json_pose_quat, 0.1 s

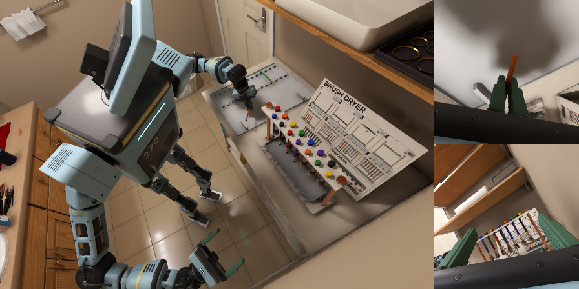R 506 -249 222, 51 73 45, 86 -41 -31, 99. L 319 422 65, 30 -12 -95, 94 22 27, 7. Base. Camera 632 -272 906, -38 42 -82, 89 41 -20
{"right": {"position": [0.506, -0.249, 0.222], "rotation": [0.521, -0.499, -0.158, -0.674], "gripper": 0.099}, "left": {"position": [0.319, 0.422, 0.065], "rotation": [0.154, 0.624, 0.764, 0.048], "gripper": 0.007}, "base": [0.000, 0.000, 0.000]}

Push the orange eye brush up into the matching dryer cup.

{"left": {"position": [0.349, 0.365, 0.063], "rotation": [0.189, 0.685, 0.697, 0.098], "gripper": 0.000}}
